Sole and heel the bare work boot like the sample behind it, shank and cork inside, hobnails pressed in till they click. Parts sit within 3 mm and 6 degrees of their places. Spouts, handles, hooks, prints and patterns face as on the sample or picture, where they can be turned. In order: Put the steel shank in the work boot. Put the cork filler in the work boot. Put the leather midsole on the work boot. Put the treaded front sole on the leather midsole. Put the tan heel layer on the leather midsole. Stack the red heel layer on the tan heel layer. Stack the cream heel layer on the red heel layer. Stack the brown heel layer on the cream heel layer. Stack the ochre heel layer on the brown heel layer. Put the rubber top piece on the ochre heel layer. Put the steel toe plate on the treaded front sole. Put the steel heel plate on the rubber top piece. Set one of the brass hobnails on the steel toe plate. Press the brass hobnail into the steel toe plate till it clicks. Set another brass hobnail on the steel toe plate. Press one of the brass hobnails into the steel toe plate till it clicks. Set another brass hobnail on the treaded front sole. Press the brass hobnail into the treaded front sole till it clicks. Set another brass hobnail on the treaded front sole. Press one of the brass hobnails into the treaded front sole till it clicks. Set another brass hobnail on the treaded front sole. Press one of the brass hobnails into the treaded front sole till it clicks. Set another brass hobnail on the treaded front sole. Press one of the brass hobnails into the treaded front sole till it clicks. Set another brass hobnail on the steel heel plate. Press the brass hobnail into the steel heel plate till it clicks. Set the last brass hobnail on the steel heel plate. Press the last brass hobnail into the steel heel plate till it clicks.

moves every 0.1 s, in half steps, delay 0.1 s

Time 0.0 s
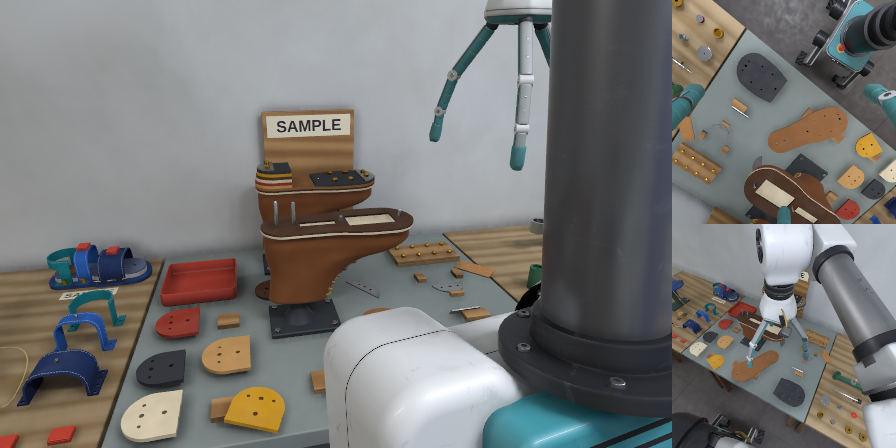C523 R554535390500600500406500466175t500404700i583548700m417548700e629481346

R499498497
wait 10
R501496498
R505492498501502503500
R511488500502502505500
R519484502503504508500e526516489
R524480504502504510500e530520485
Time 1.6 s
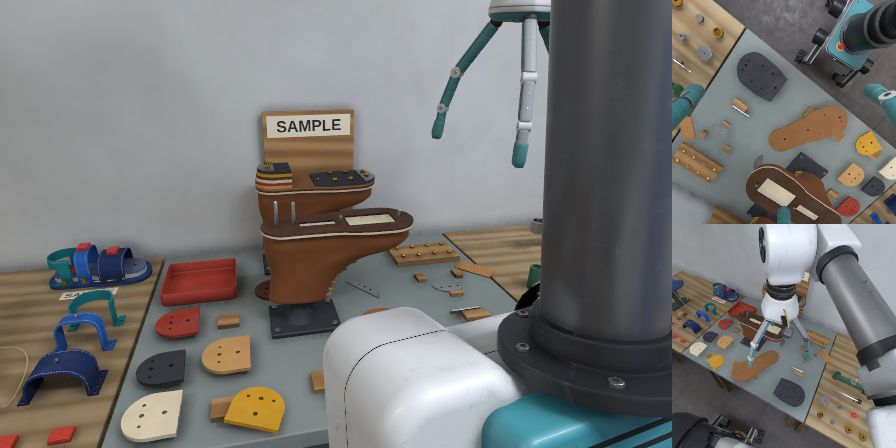C523 R555534390498600501406498467175t500404700i583548700m417548700e631482346

R530478506503504512500e536524481
R536474507503504514500e541530481
R543472507504504517500e546536478
R549470508503506519500e551542476
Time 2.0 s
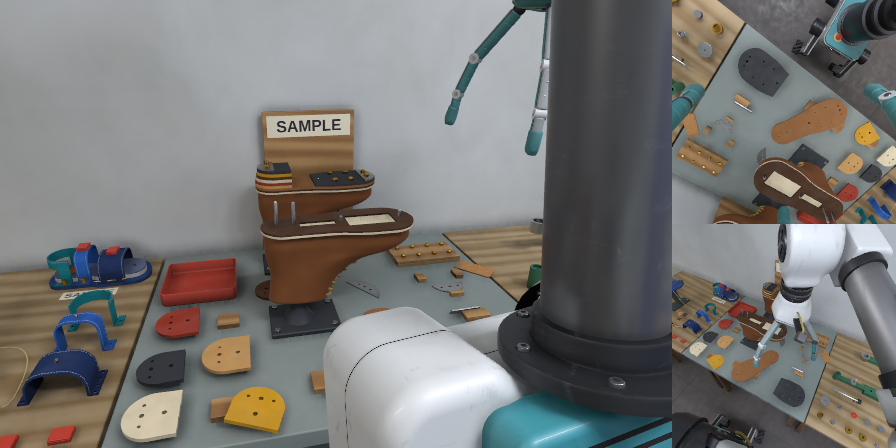C523 R560530392491600502405492469175t500404700i583548700m417548700e636485343

R553472508504506521500e554548475
R558472507503504523500e556556476
R560472506504504526500e558564477
R564474508505502528500e559570479
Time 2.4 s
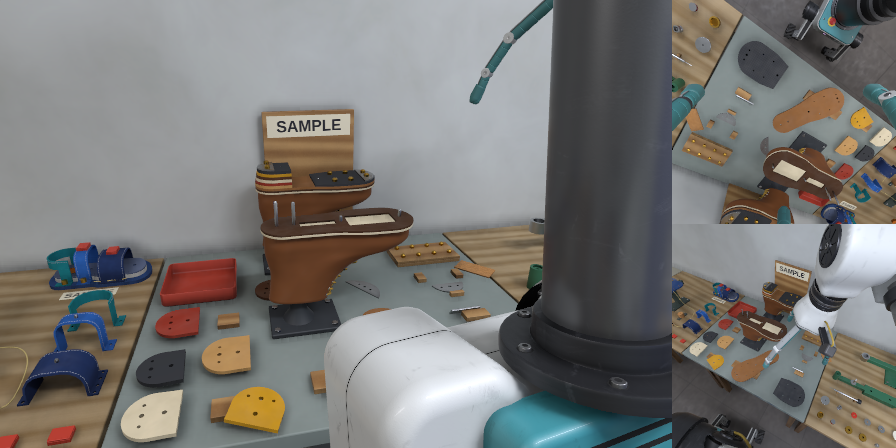C523 R568526394478597504406480471175t500404700i583548700m417548700e644492338

R566476509504500530500e559576484
R566480509504498532500e557584489
R566486509504496532500e553590494
R563490512506496533500e548596501
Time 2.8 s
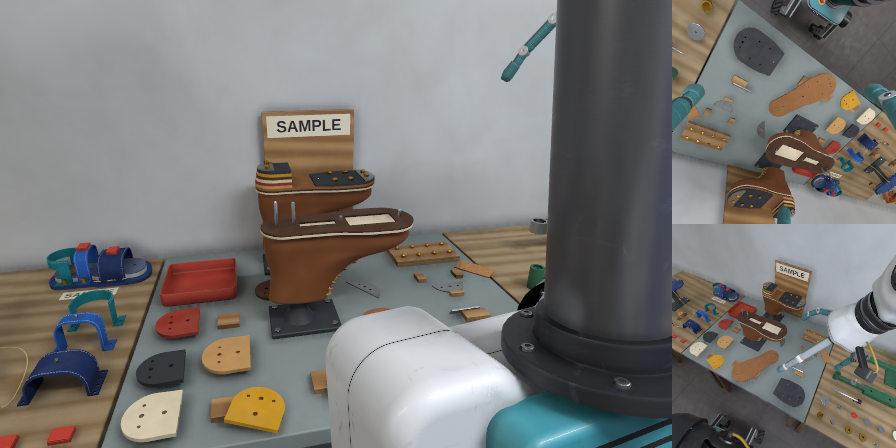C523 R578522396460591507412464471175t500404700i583548700m417548700e654504335

R558494512505492535500e544600508
R553498514507490535500e538604518
R545504517505486535500e530606530
R536506522507482535500e522606540
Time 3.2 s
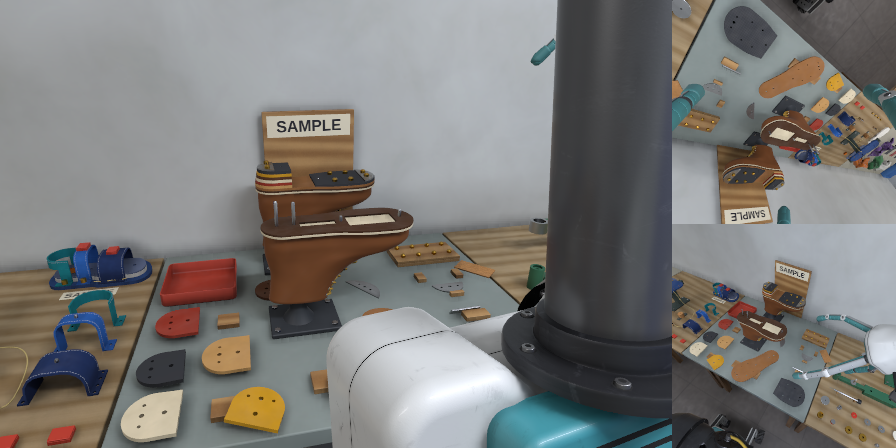C523 R587520399442581507423447466175t500404700i583548700m417548700e661520335

R526508526507480534500e512598549
R514506528507476534500e503594560
R502504531509474530500e493590571
R488502532509470530500e484578582
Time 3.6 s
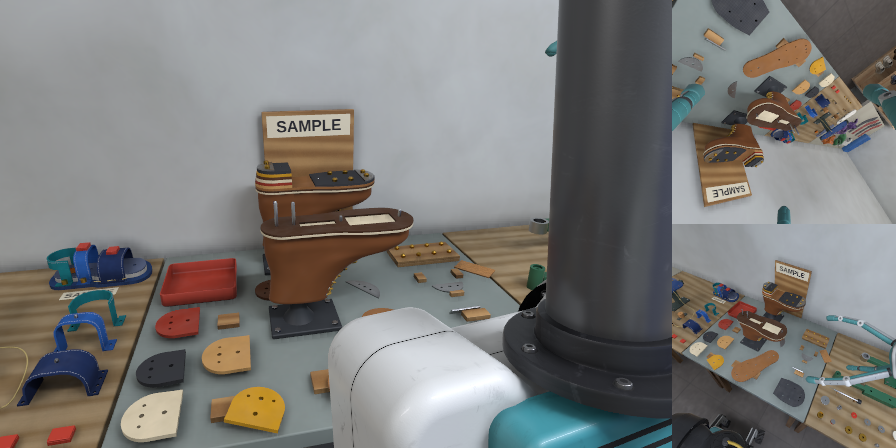C523 R591521403426567502440434455175t500404700i583548700m417548700e664536342

R474498535511468526500e471570588
R459492535511466524500e464556594
R441490536510464522500e454542598
R413492535504462517500e443524604
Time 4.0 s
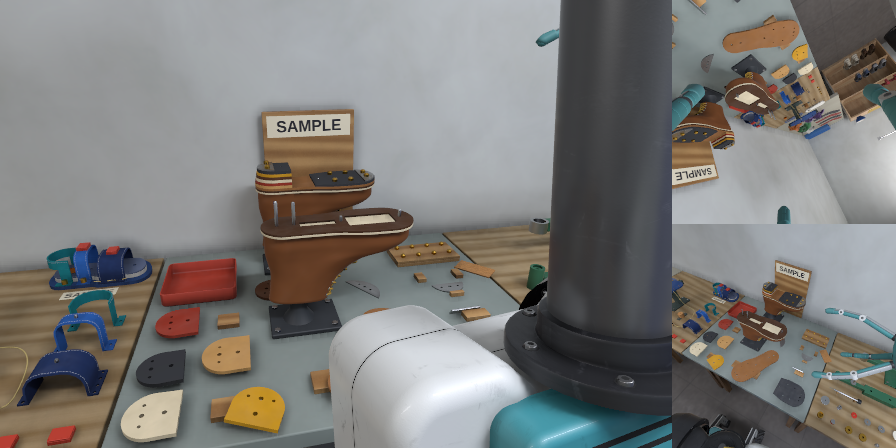C523 R586520409417554491460429441175t500404700i583548700m417548700e660549357

R378502535493460510500e424514616
R345514532483460499500e413498617
R323520522477462492500e399488618
R318524513478466484500e396474606
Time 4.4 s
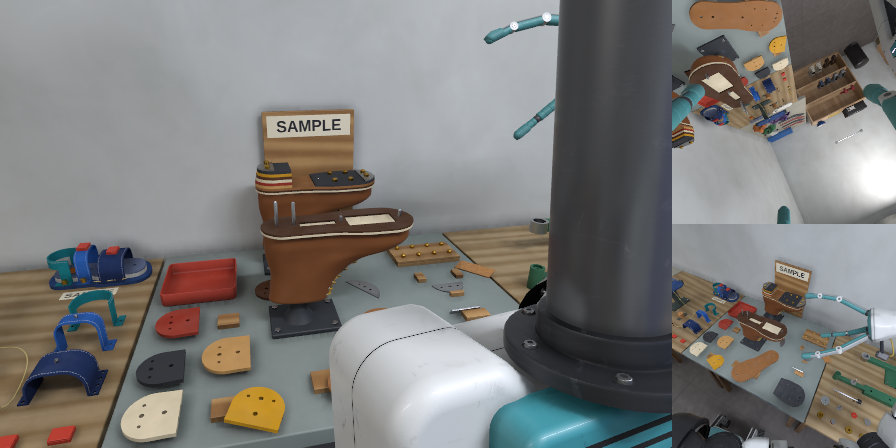C523 R566521413419549469478425438175t500404700i583548700m417548700e648552377

R322528513486470481500e394460594
R335534521495476476500e397448578
R347540528504480476500e402436562
R358546531509484473500e401434553
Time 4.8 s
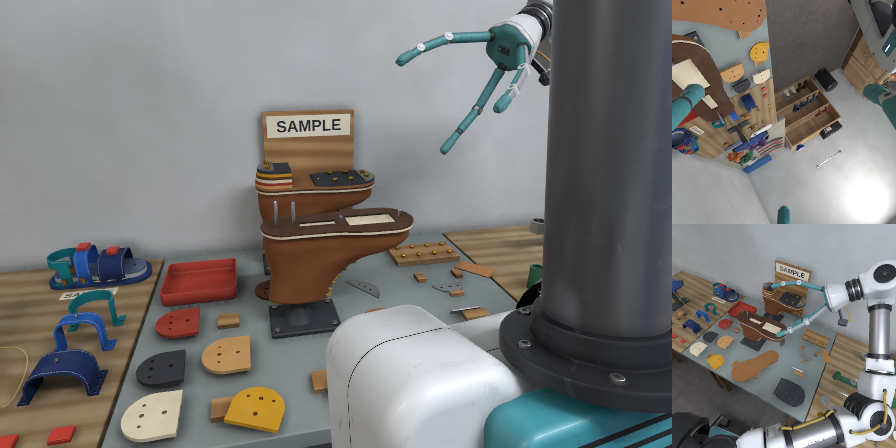C523 R538527416432555451480422440175t500404700i583548700m417548700e630546394

R371548532514486471500e405428538
R383548528519490471500e409424531
R397544528522492468500e412420517
R411542525525494467500e415418511
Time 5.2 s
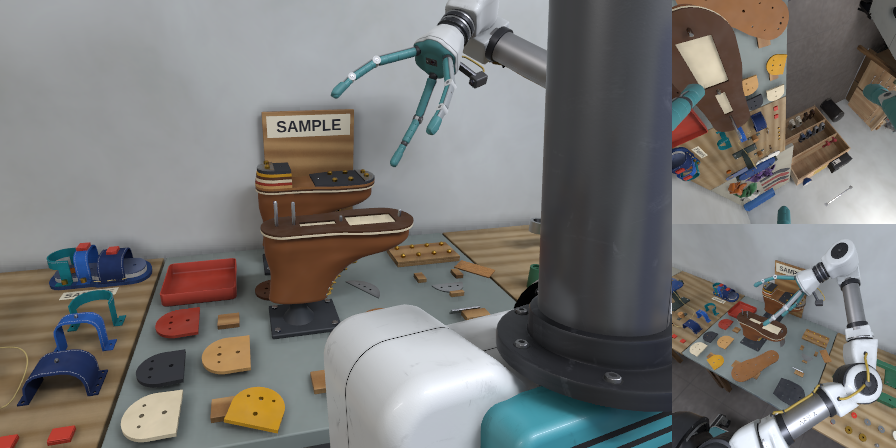C523 R517536421447568450474431433175t500404700i583548700m417548700e612533402

R426536529527496468500e417418501
R441532531529496469500e421422497
R455524533529498469500e427422488
R466516533529500469500e431426483
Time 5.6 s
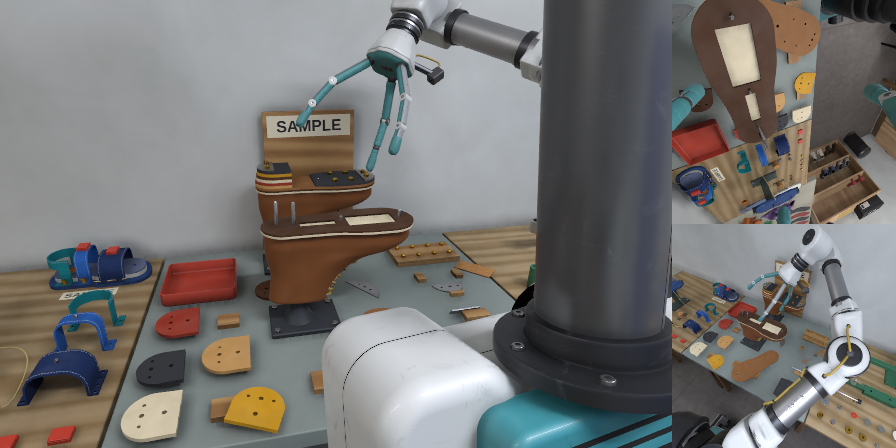C523 R506544427463584460465447423175t500404700i583548700m417548700e598519403

R476510535530502470500e434430481
R486502538530502471500e440436477
R495496537529502473500e446440475
R502490536528502475500e451444472
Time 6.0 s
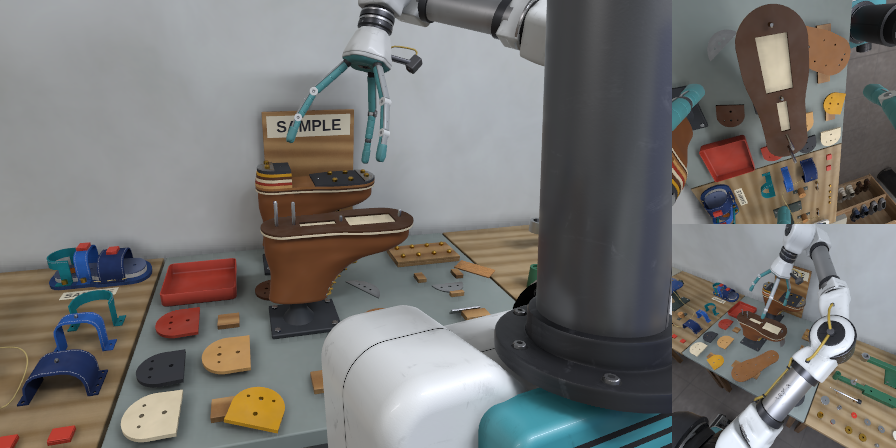C523 R503547435478594475457467416175t500404700i583548700m417548700e587506399

R506484533525502476500e455452472
R509480530525504478500e461458475
R509478525521504481500e465464476
R510478522520504484500e472470479
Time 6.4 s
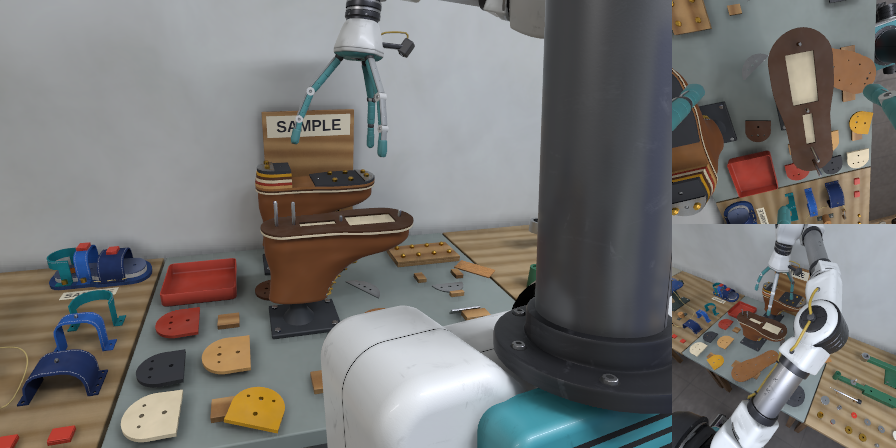C523 R505545442491599489453486413175t500404700i583548700m417548700e579497394

R509480519516502487500e475476483
R509482515513502490500e480480487
R505486509510502491500
R505488504
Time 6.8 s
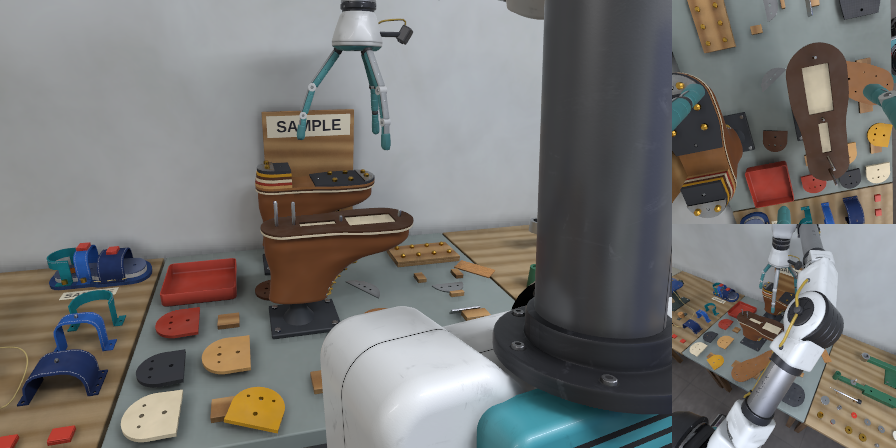C523 R507542446498600498451497413175t500404700i583548700m417548700e575492391

hold
hold
hold
R497498497
hold
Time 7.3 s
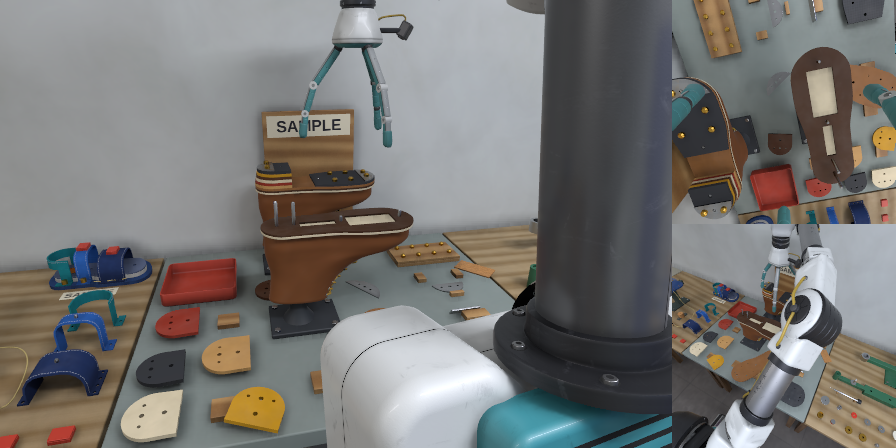C523 R508541447500600500450500413175t500404700i583548700m417548700e574490389

hold
hold
hold
R499496493
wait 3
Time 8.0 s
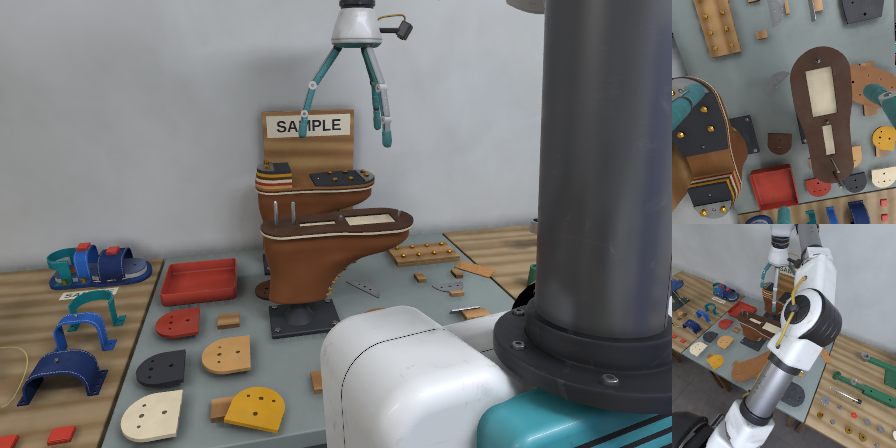C523 R508541447500600500450500413175t500404700i583548700m417548700e574490389

hold
B499498500
B496489500
B491474500
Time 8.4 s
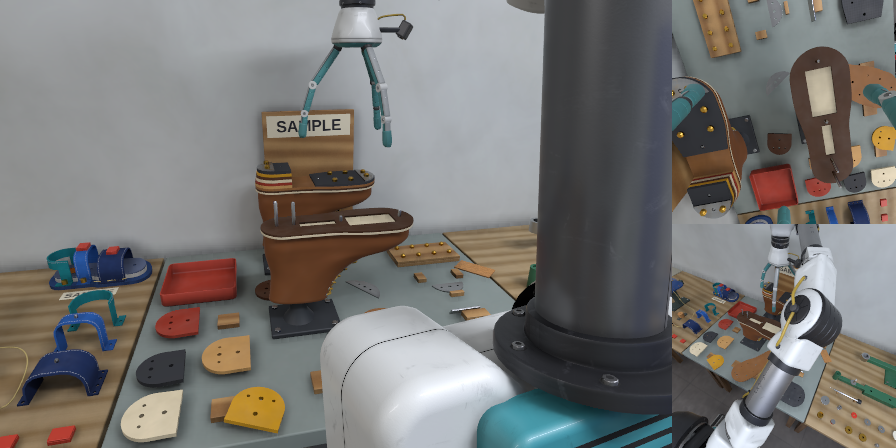C523 R508541447500600500450500413175t500404700i583548700m417548700e574490389

B486459500
B483449500
B482447500
B484454500
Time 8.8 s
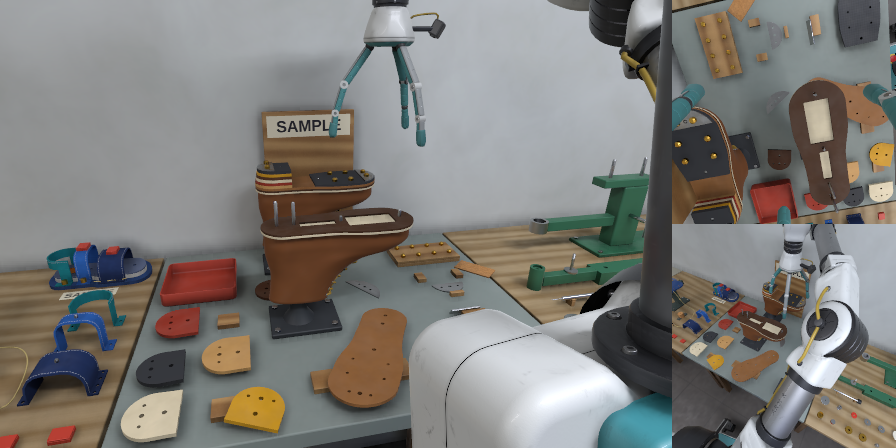C523 R525541447500600500450500413175t500404700i583548700m417548700e590490390

B487467499
B493484499
hold
hold
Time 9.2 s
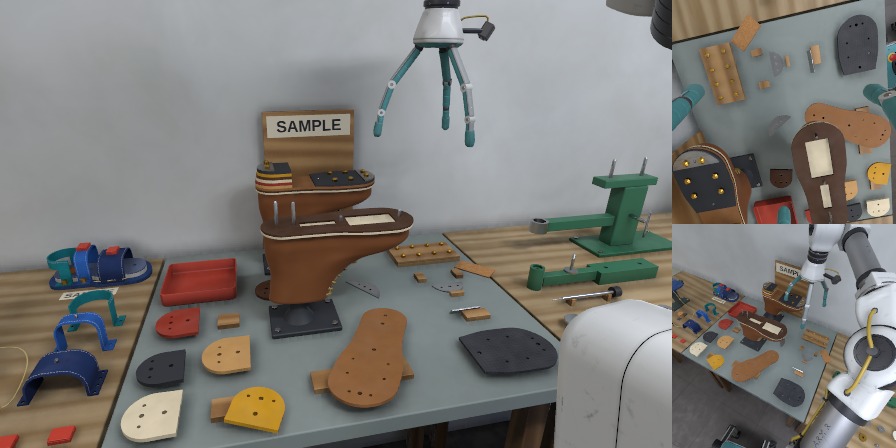C523 R542541448499600499450499413175t500404700i583548700m417548700e605490390

hold
hold
hold
hold
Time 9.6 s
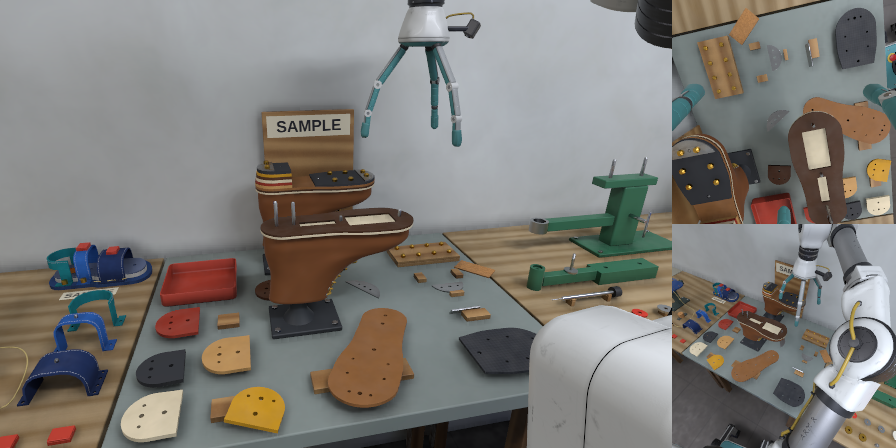C523 R537541446500600500450500413175t500404700i583548700m417548700e603490389

hold
hold
hold
hold
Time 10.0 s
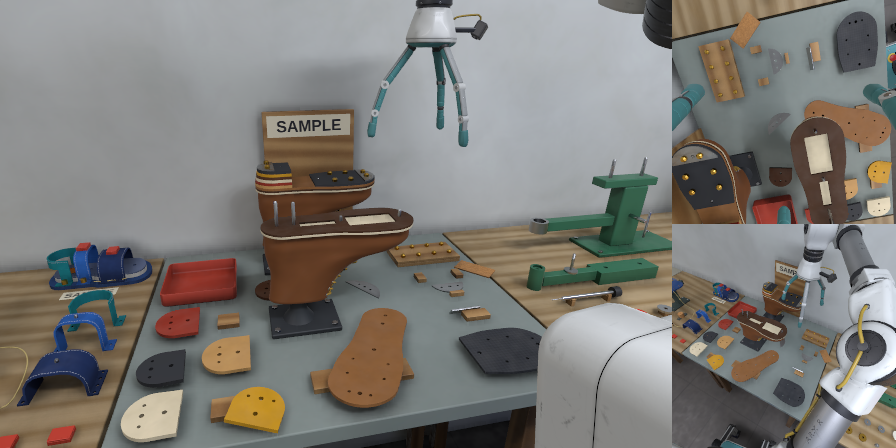C523 R539541447500600500450500413175t500404700i583548700m417548700e605490390

hold
hold
R505512493500494500500t500504500i497498500m503498500
R515528491500486500500t500509500i492495500m508495500
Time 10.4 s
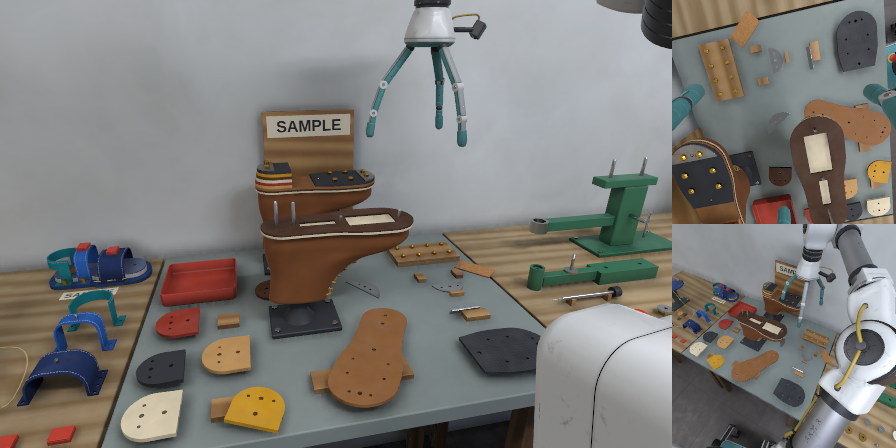C523 R539541447500600500450500413175t500404700i583548700m417548700e605490390

R529552484500474500500t500512500i490494500m510494500
R539572480500464500500t500511500i490495500m510495500e574536521
R548592475500454500500t500511500i490495500m510495500e587548524
R552606475500448500500t500511500i491495500m509495500e593554522
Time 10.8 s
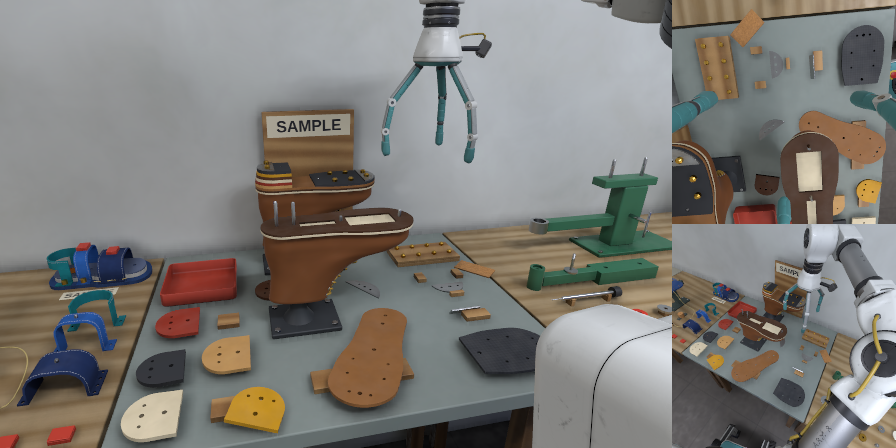C523 R544550445500600500464500407148t500419700i570540700m430540700e612492391

R553616473500446500500t500511500i491494500m509494500
R550618469500444500500t500511500i491494500m509494500
R542624468500446500500t500511500i491494500m510494500
R535626469500448500500t500511500i490495500m510495500
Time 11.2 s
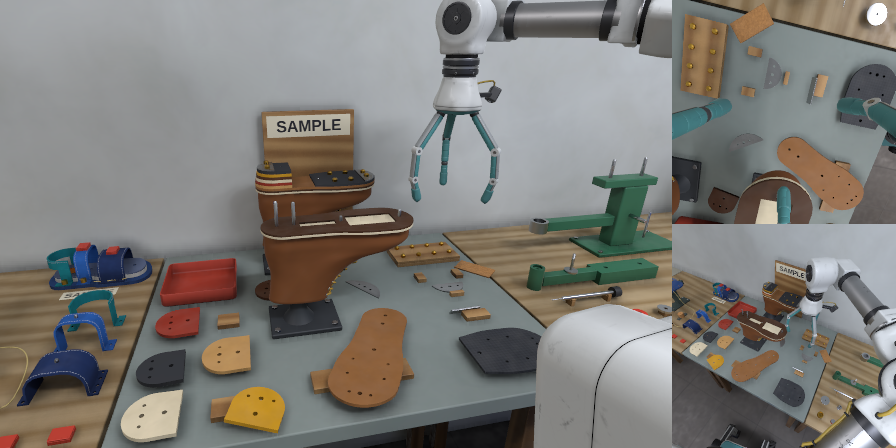C523 R553570441500600500495500400119t500435700i557533700m443533700e627501394

R529628469500450500500t500511500i490495500m510495500e550558515
R524628469500450500500t500511500i490495500m510494500e541558515
R522628470500452500500t500510500i490494500m510494500e533554514
R519628471500454500500t500506499i493496499m507496499e528558516
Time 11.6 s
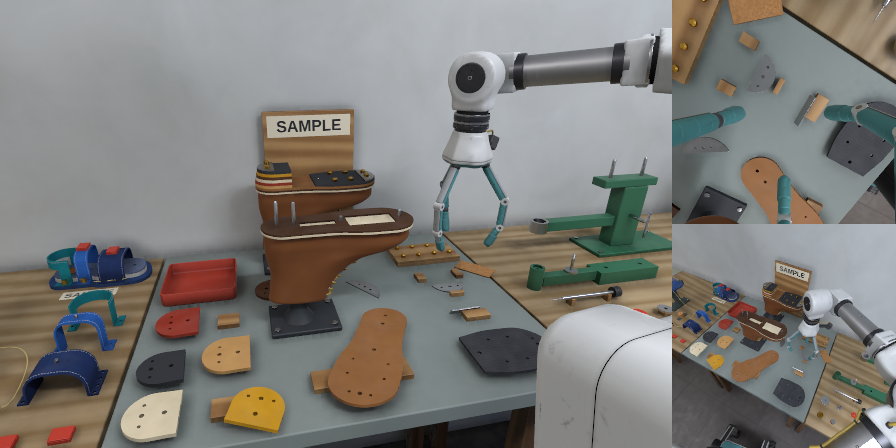C523 R558592436500600500524500403089t500450700i545526700m456525700e637510396

R516618472500458500500t500520497i476486496m524486496e532570518
R515600476500464500500t500502500i498499500m502499500e527572518
R510576481500472500500t500495501i506503501m494503501e522558514
R508554486500480500500e512534507
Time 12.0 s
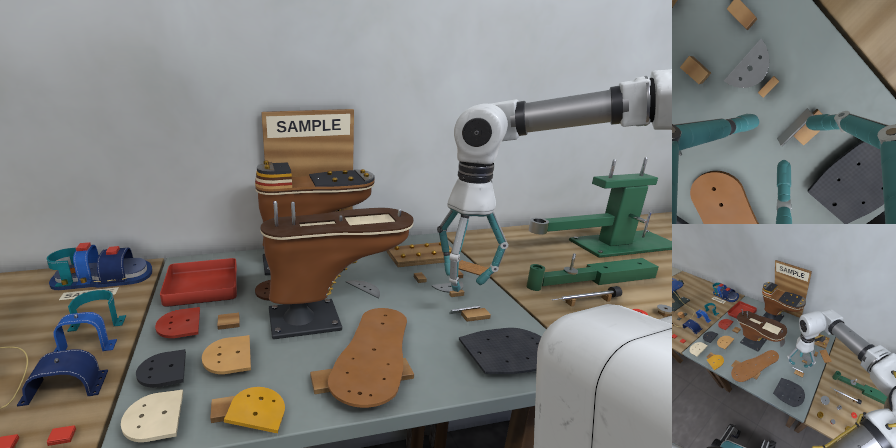C523 R561612432500600500547500412063t500460699i532519699m468518699e641520399

R502528490500488500500e505518504
R501512494m499501500
hold
hold
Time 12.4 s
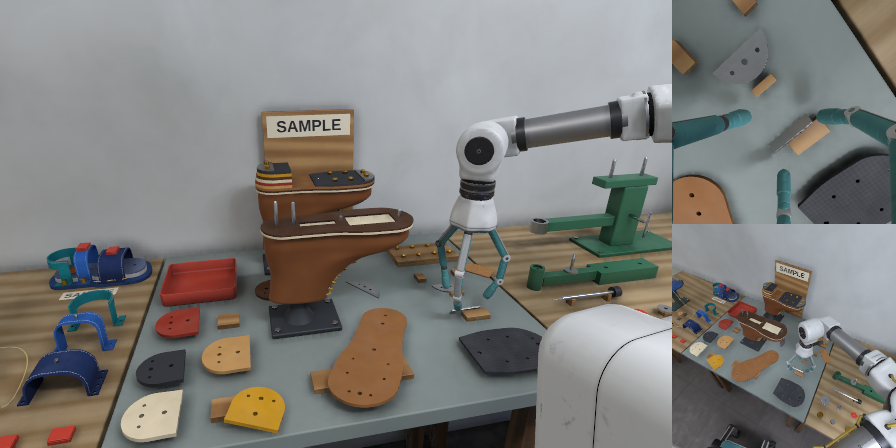C523 R561617431500600500553500415077t500455699i539522699m461522699e643524400

hold
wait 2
R500498500
hold
hold
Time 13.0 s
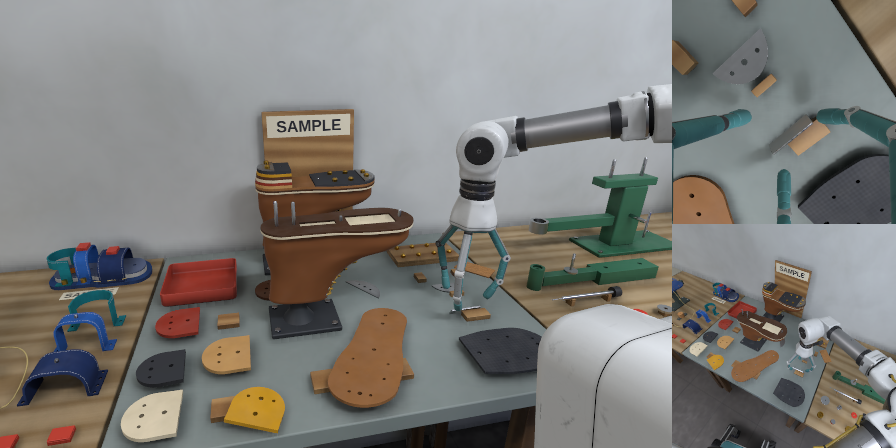C523 R561617431500600500553500415077t500455699i539522699m461522699e643524400

hold
R499508497
R497520497
R497530497
R497530497
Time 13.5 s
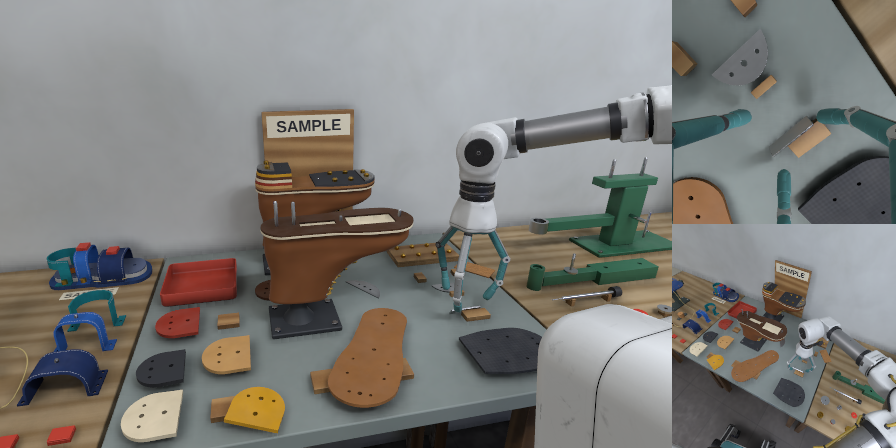C523 R562619431500600500553500415077t500455699i539522699m461522699e642525400

R497522497
R497514497
R493506497
R487500494
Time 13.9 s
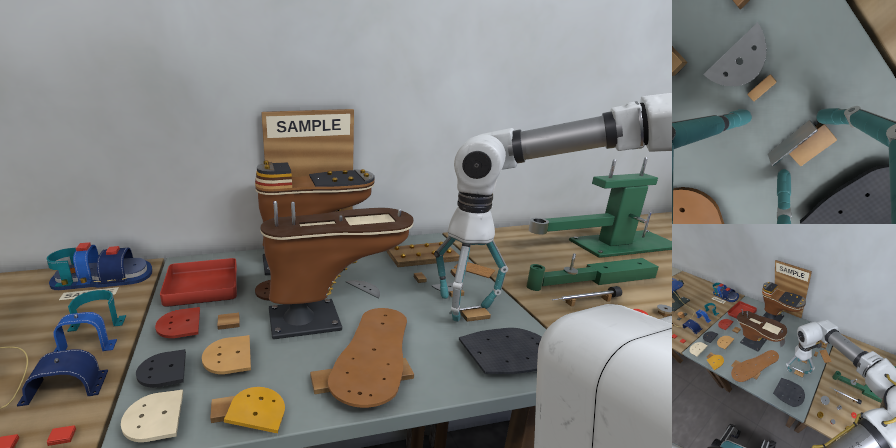C523 R561623431500600500553500415077t500455699i539522699m461522699e642527401

R481498494
R475496492
R473498493
R471498492
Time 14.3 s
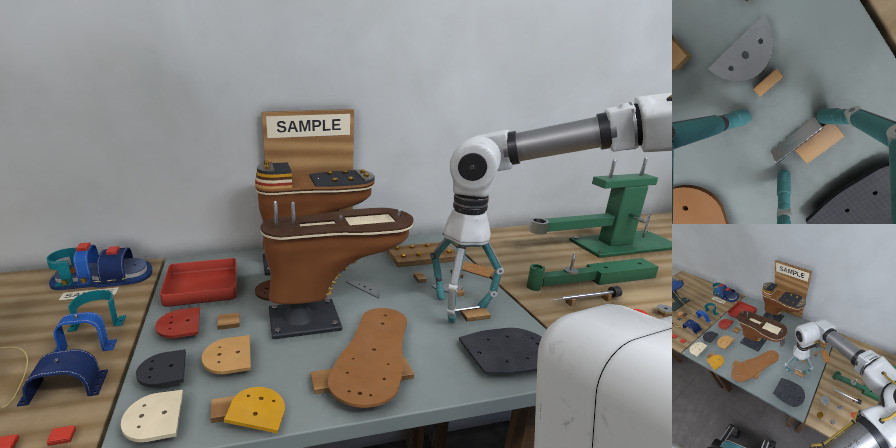C523 R559624431500600500553500415077t500455699i539523699m461522699e640527402

R469498491
R467498490
R467498490
R467498490
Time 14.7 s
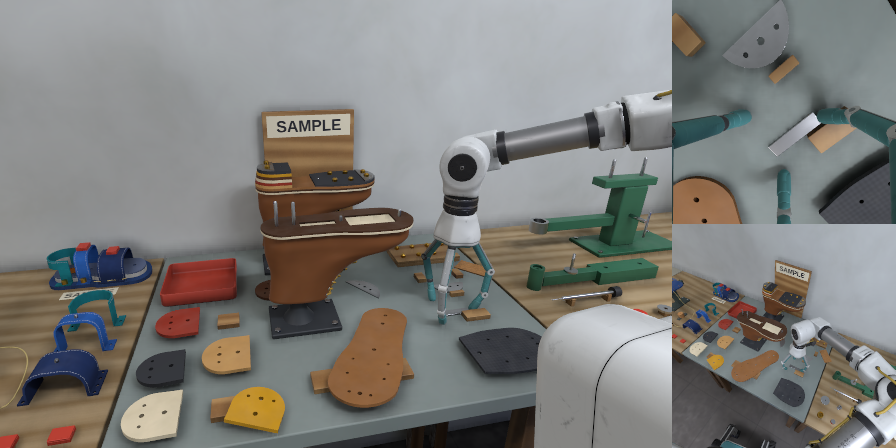C523 R554624430500600500553500415077t500455699i539523699m461522699e635527403

R469496491
R473496493
R481492494e486494503
R491490496
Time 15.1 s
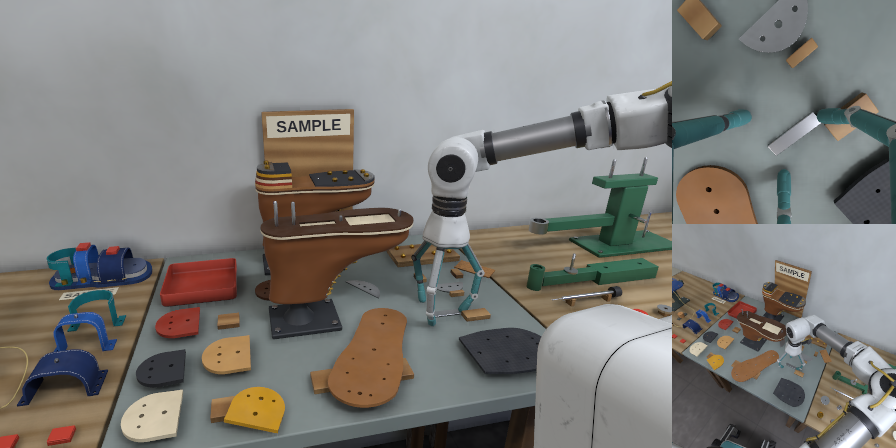C523 R549624428500600500553500415077t500455699i539523699m461522699e631526405

R499480497
R502474496500502500500t500503499i498499500m502499499
R504468495500514500500t500505493i496498495m504497493
R503468493500530500500t500507487i493496488m506496487
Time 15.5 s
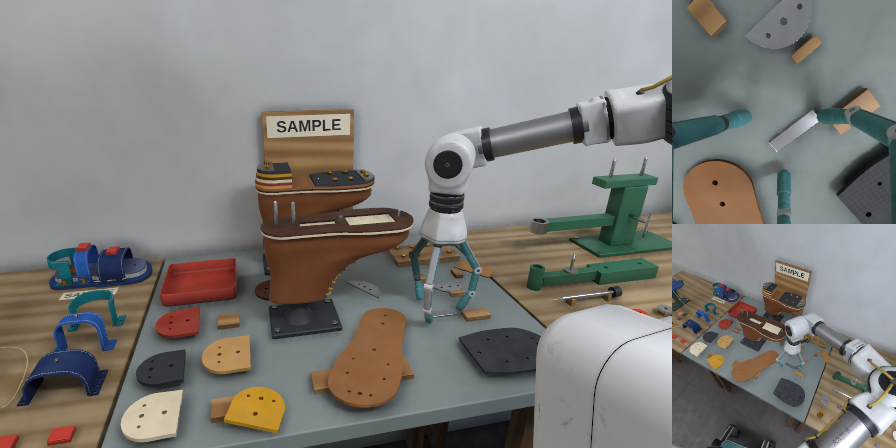C523 R548622428500600500553500415076t500456699i539522699m462522699e630525405

R504484491500542500500t500505487i495497487m504498487
R504508491500546500500t500506482i495497482m505498482
R504530491500546500500i493496480
R504538491500544500500t500506487i496498485m505497487
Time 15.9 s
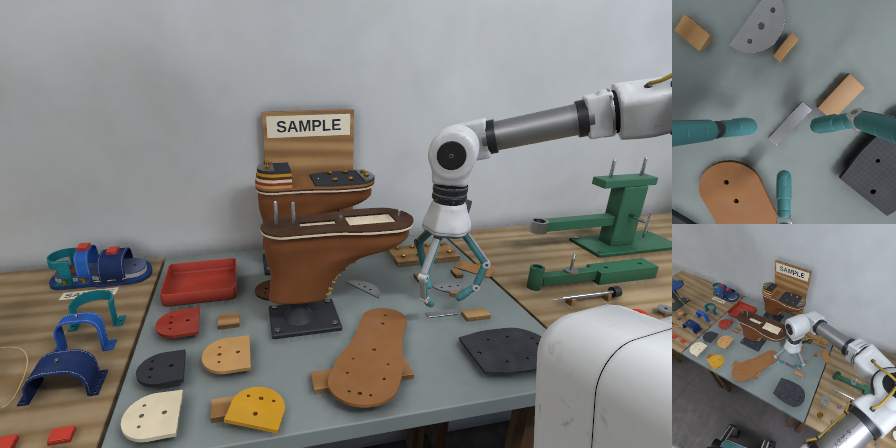C523 R549619427500600500535500406056t500465681i530517682m470517681e631523404

R504534491500536500500i498499494
R503524493500526500500t500504496i498499499m503498496
Rt500503499i496498500m502498499
R499504497t500503499i498499499m503498499
